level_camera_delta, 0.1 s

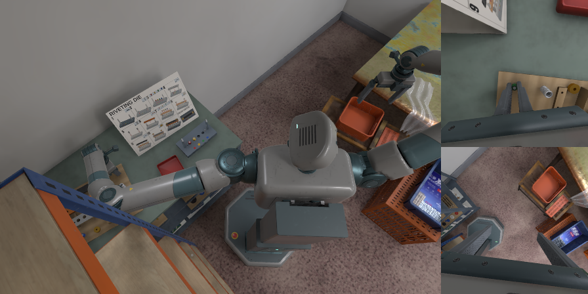R 685 939 658, 0 100 0, 100 0 -4, 128. L -591 1221 419, 0 100 -1, 73 0 -68, 15. Base. Camera 1253, -3 91 42, 100 3 0

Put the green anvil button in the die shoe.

R500500500500500500500 L500494501500500500485
